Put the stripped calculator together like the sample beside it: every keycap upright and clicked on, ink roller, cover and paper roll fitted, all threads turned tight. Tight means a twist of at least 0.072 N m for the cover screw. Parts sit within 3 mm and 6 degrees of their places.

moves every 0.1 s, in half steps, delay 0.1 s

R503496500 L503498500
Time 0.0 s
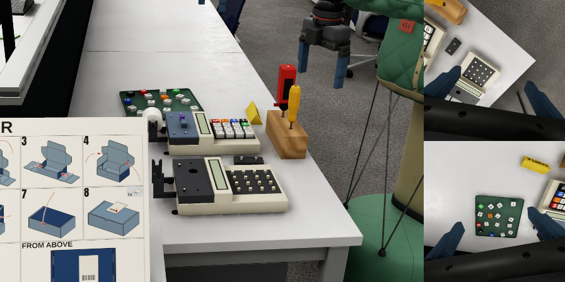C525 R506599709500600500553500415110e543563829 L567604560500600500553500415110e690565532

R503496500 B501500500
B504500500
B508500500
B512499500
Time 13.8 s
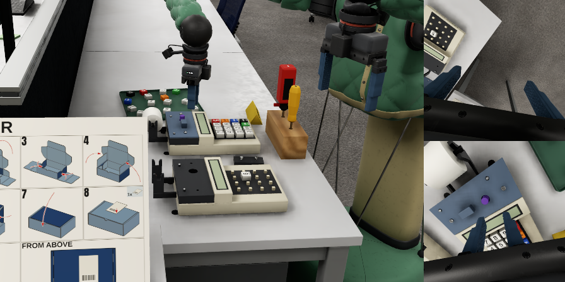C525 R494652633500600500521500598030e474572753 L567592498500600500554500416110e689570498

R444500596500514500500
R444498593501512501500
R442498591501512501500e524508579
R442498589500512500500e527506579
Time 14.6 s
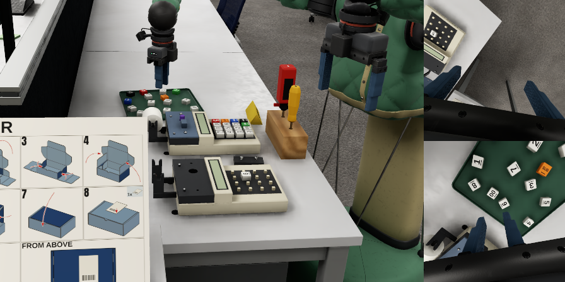C525 R470652669500600500538500592030e486576793 L567592498500600500554500416110e689570498

R435498590501512501500e531514557
R436498589501512501500e529512550
R436498586500512500500e526514542
R438506584500512500500e525512538
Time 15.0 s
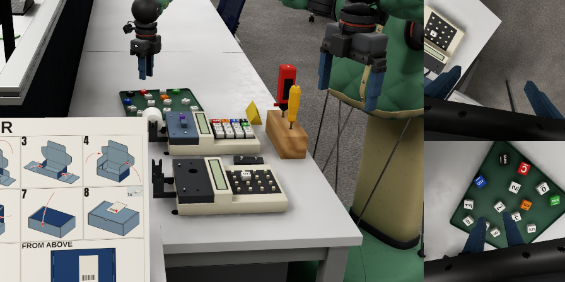C525 R454653691500600500547500588030e494579808 L567592498500600500554500416110e689570498

R442520580501512501500e520514531
R452546567501512501500e512516517
R465566547500512500500
R481566526500510500500
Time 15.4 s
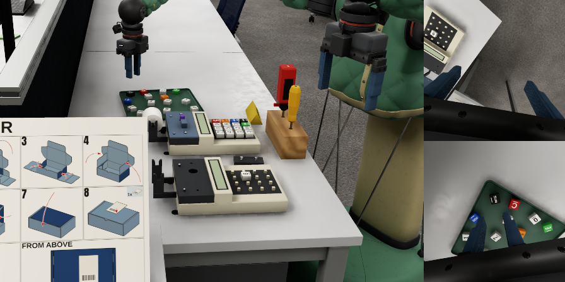C525 R444658705500600500554500584030e500582816 L567592498500600500554500416110e689570498

R493548510
R501524501500502503500
R503504500
hold
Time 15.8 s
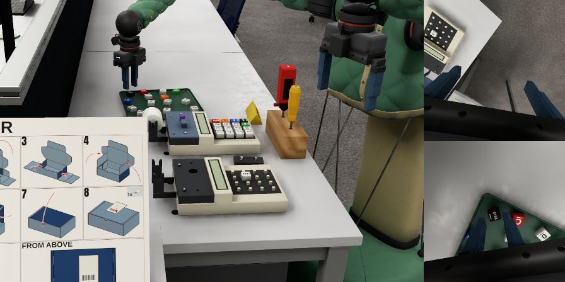C525 R441669708500600500558500581030e500585817 L566592498500600500554500416110e689570498

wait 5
R503496500
hold
hold
R501512499500498500500
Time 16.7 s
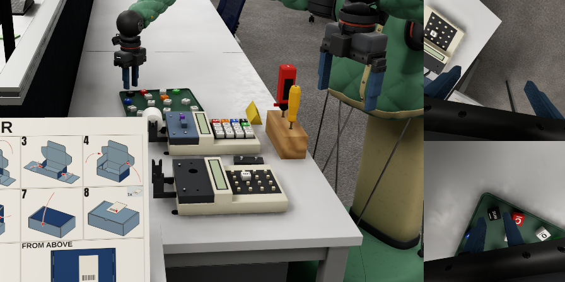C525 R441669708500600500558500581030e500585817 L566592498500600500554500416110e689570498

R501524499
R500526500500498500500
R500516500
R501506501
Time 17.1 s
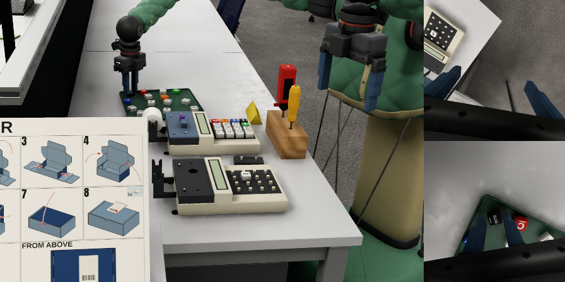C525 R441674708500600500557500582030e500586816 L566592498500600500554500416110e689570498

R501500501
R501498501500500500470
R503498500
hold
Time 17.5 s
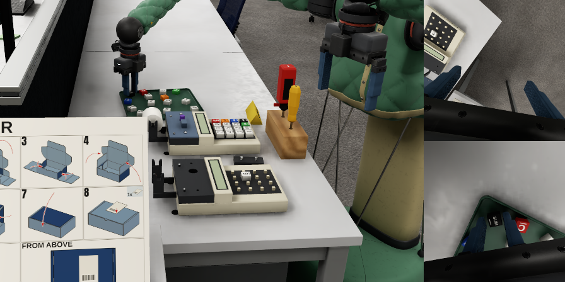C525 R441675708500600500557500582030e499587816 L566592498500600500554500416110e689570498

hold
R501492501
R503468500500498500500
R504442496500492500500
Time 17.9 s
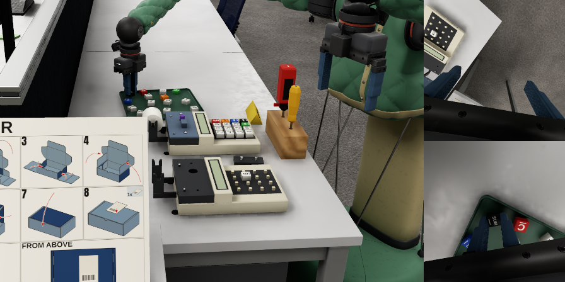C525 R441674708500600500557500582021e500587816 L566592498500600500554500416110e689570498

R517422477500480500500e490478485
R533416457500468500500e484472476
R548430436500460500500
R560456421500460500500
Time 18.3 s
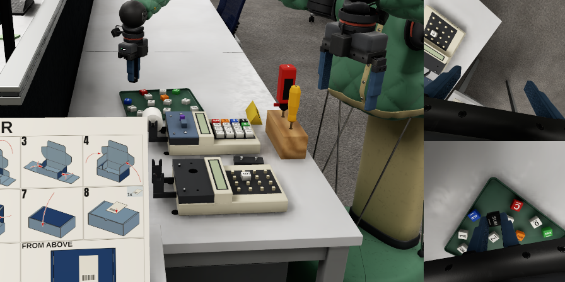C525 R445658702500600500542500591021e499583815 L567592498500600500554500416110e689570498

R565476413501460499500
R565490410500460500500e456484430
R566496408500460500500e455484423
R565496413500462500500e458488423
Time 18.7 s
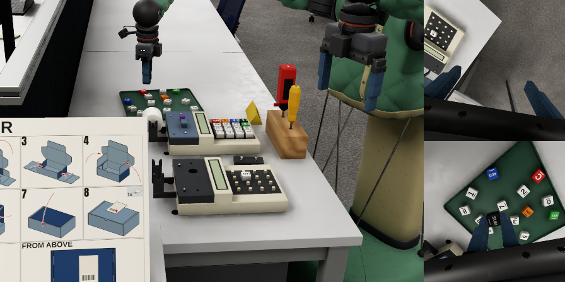C525 R459654683500600501513499599021e492579805 L566592498500600500554500416110e689570498

R568498410499460499500e458492414
R568496410499460499500e459492410
R566498411499460499500e462490410
R566498411500460500500
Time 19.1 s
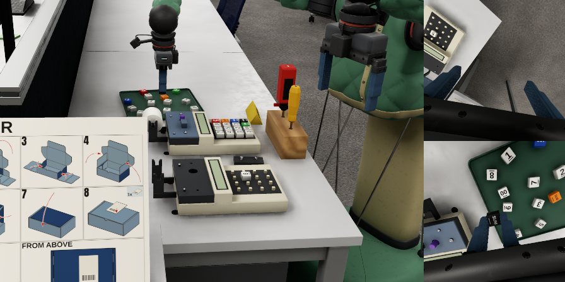C525 R473654663500600501483499599021e484577789 L566592498500600500554500416110e689570498

R565498410500460500500
R565496410497460500500
R565498413497462500500e474496397
R566498414499462499500e477494394
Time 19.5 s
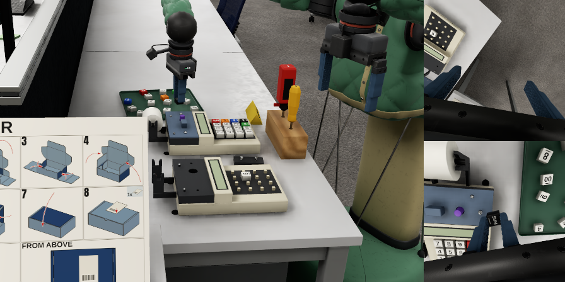C525 R486654643500600500455500589021e477575769 L567592497500600500554500416110e689570498

R566496411500460500500e481496384
R565498413500460500500e485502389
R564498414500460500500e490506390
R566496411499460499500e495504384
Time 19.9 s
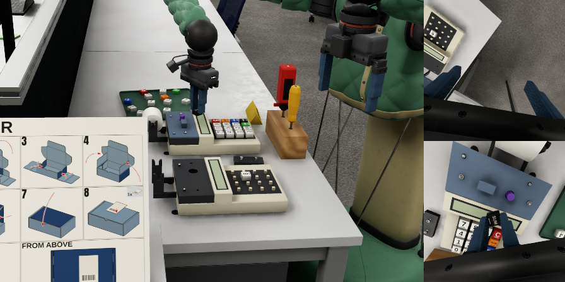C525 R500654624500600501431499572021e473573747 L567592497500600500554500416110e689570498

R565496413497462500500e500506388
R566498411497460500500e505510383
R565498413500460500500e509510384
R565496413500460500500e515508384
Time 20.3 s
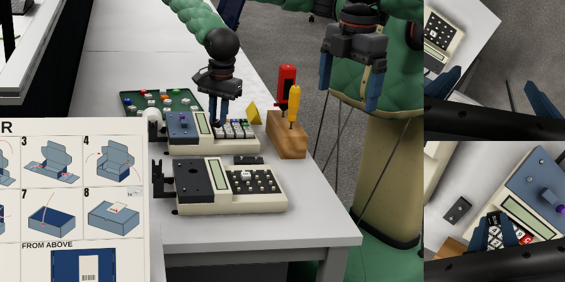C525 R514654604500600501413500549021e473573724 L567592497500600500554500416110e689569498

R566496411499460499500e521510384
R565498413497462500500e525512388
R565498413497462500500
R564502414500462500500
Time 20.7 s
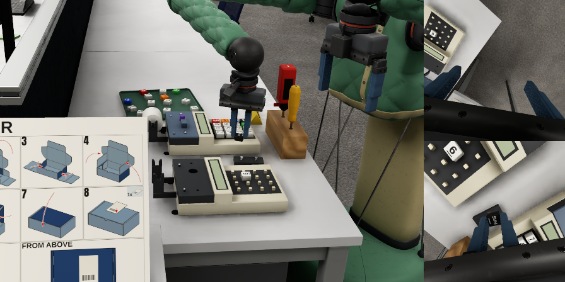C525 R528654584500600501402500521021e477573700 L567592497500600500554500416110e689570498

R564510414500460500500
R558518423497464500500
R542526446497472500500
R524530473497480500500
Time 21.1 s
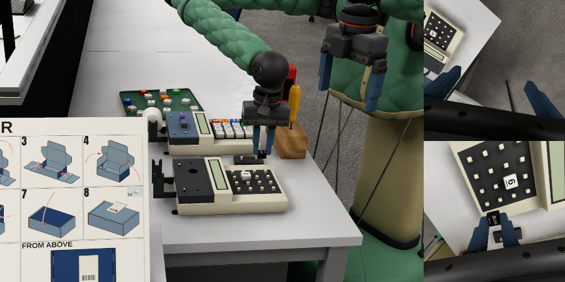C525 R541658566500600500400500494021e484577679 L567592497500600500554500416110e689570498

R508520491
R503504500500498500500
hold
hold
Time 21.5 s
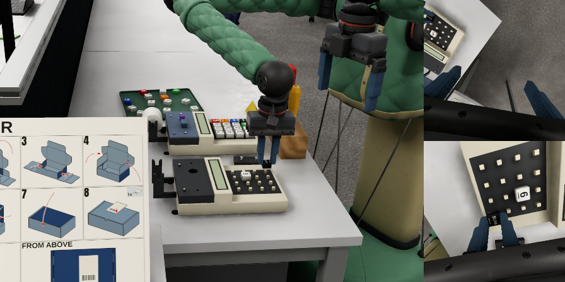C525 R543661564500600500401500487021e486580674 L566592498500600500554500416110e689569498

hold
hold
R499498504
R497496506
hold
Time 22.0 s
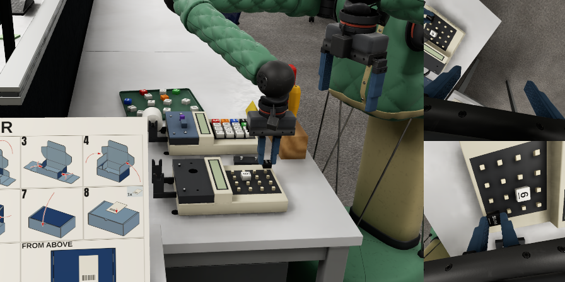C525 R543661564500600500401500487021e486580674 L567592497500600500554500416110e689569498

hold
R503498503
hold
R500502503
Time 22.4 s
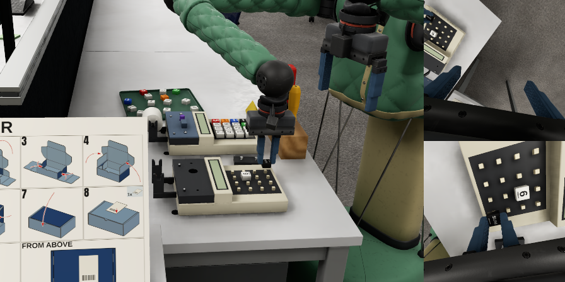C525 R542661564500600500401500487021e486580674 L567592498500600500554500416110e689569498

R501512504
R501518504500498500500
R501516504
R500516503e504514490
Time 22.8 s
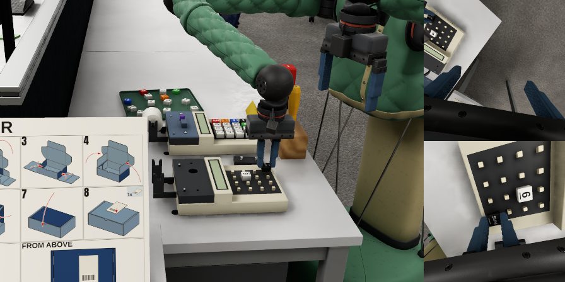C525 R542664565500600501401500486021e486581674 L567592498500600500554500416110e689570498

R500520503e504516490
R500516503e504518490
R501516504e504520490
Re504520490
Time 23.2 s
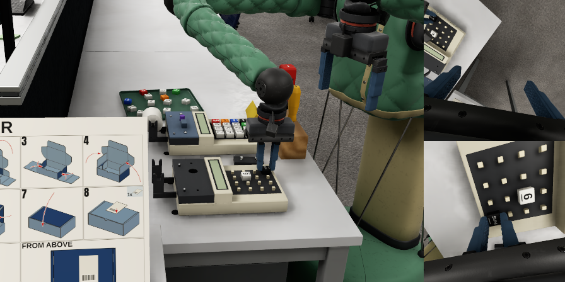C525 R542666564500600500401500486021e486582674 L567592498500600500554500416110e689569498

hold
hold
R500508506
R500500506500500500510
R501498504500500500509
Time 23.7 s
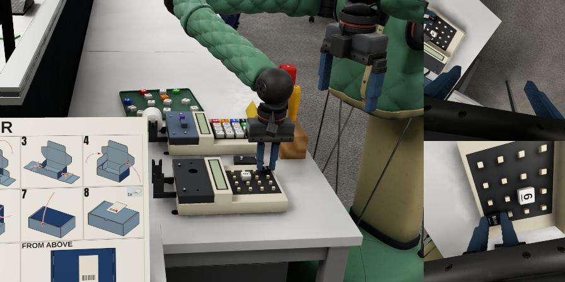C525 R542666564500600500401500486021e486582674 L567592498500600500554500416110e689569498

hold
hold
R500492506
R497476517500496500500
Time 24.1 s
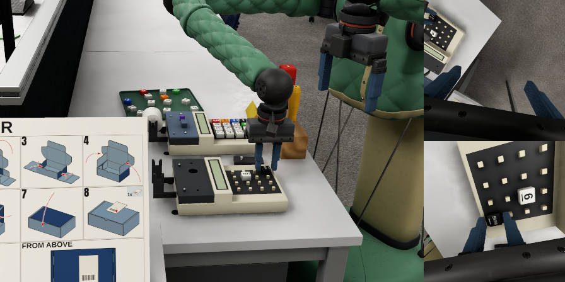C525 R543666565500600500401500486030e486582674 L567592497500600500554500416110e689569498

R492460534500488500500
R484464565500474500500
R478478598500462500500
R475492612500458500500e466492592
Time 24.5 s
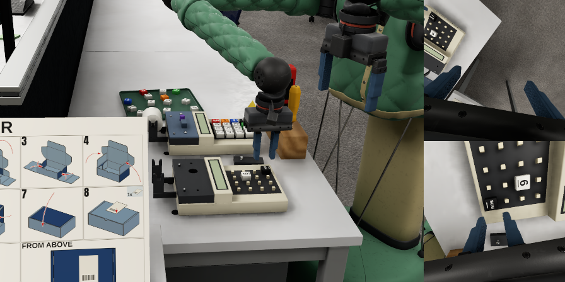C525 R541661572500600500403500476030e483579682 L567592497500600500554500416110e689569498

R474496614500456500500
R475498612501456499500
R474498611501456499500
R469500612501456499500
